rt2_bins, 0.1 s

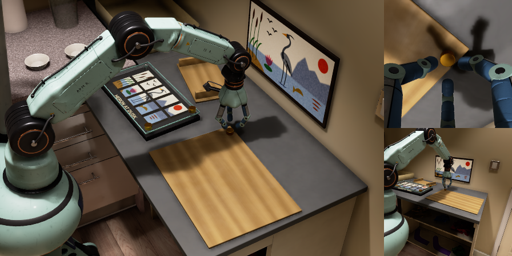R 597 20 54, -1 0 -100, 97 24 -1, 31, tips 0 -24 147, 20 12 146, -21 11 146. Base. Camera -19 -1202 1171, 28 71 -64, 93 -36 0

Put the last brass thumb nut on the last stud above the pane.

0 128 128 125 128 128 128 198 128 128 128 128 128 128 128 128 128 128 128 128
